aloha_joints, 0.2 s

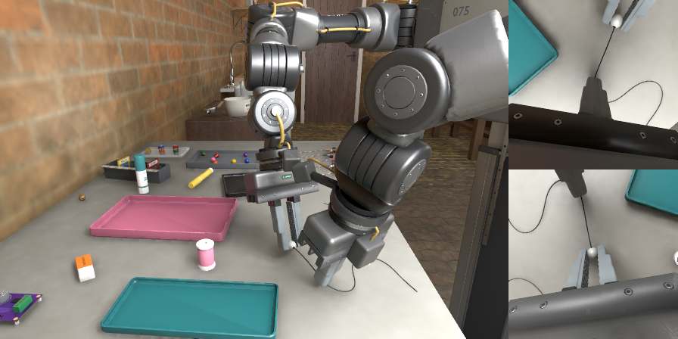R joints 91 7 -108 80 -54 9 75, 557 17 30, 0 32 -95, 100 1 0, 15. L joints 95 25 -118 95 -43 8 79, 555 113 25, 5 -37 -93, -99 -15 1, 0. Torso joints 706. Base. Camera 808 463 331, -37 -87 -33, -92 40 -2
[1.664, 0.442, -2.055, 1.656, -0.748, 0.133, 1.385, 0.00, 1.587, 0.118, -1.882, 1.396, -0.949, 0.157, 1.312, 0.13, 0.706, 0.000, 0.000, 0.000]

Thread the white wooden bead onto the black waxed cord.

[1.671, 0.408, -2.065, 1.632, -0.782, 0.147, 1.396, 0.00, 1.575, 0.087, -1.882, 1.364, -0.946, 0.155, 1.311, 0.09, 0.706, 0.000, 0.000, 0.000]
